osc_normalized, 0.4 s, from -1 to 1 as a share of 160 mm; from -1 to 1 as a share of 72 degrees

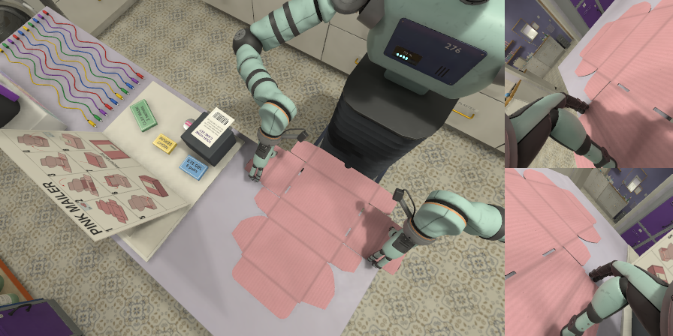R 508 -196 868, -9 2 -100, 100 0 -9, 81, tips 13 -10 103, 18 89 104, 3 90 105. L 507 186 869, -10 0 -100, -100 0 10, 81, tips 13 10 103, 18 -89 104, 4 -90 105. Base. Camera 698 -23 1591, -21 -26 -94, -61 79 -9

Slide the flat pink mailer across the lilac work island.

[0.004, 0.014, 0.064, 0.000, 0.000, 0.000, -1.00, 0.000, 0.000, 0.000, 0.000, 0.000, 0.000, 0.000, 0.000, 0.000, 0.022, 0.010, 0.082, 0.000, 0.000, 0.000, -1.00, 0.000, 0.000, 0.000, 0.000, 0.000, 0.000, 0.000, 0.000, 0.000, 0.000, 0.000, 0.000]
